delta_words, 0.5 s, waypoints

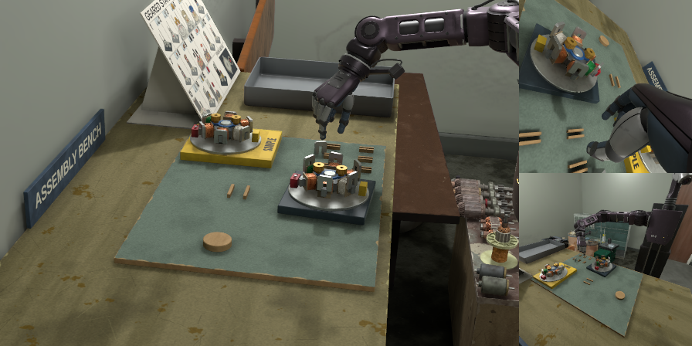R 161 648 1567, -5 100 4, -76 -1 -66, 22, tips 13 15 105, 13 64 106, 5 37 62, -9 34 55, -18 33 50. Base. Camera 734, 1 43 90, 100 -3 0

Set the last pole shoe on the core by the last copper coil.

R left 15 down 17 away 62 tipnear 3 cw 29 tipright 2 open 1t500500500m500500500r500500499l500500500 B500500500
